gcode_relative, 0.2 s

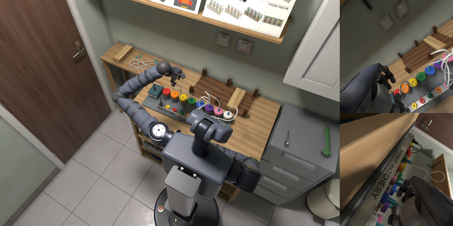R 443 128 947, 97 -16 -17, 17 99 0, 12, tips 18 28 107, 17 66 108, 7 43 75, -10 40 67, -21 39 60. L 421 323 1228, 0 0 -100, -100 0 0, 15, tips 17 -26 106, 17 -69 107, 7 -44 74, -10 -40 66, -21 -39 59. Base. Camera -383 -126 2204, 49 31 -81, 50 -86 -3

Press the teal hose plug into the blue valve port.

T1 G91 G1 X8.4 Y-1.8 Z-3.0 A0.0 B0.0 C0.0 S12.2
T2 G91 G1 X0.0 Y0.0 Z0.0 A0.0 B0.0 C0.0 S15.1
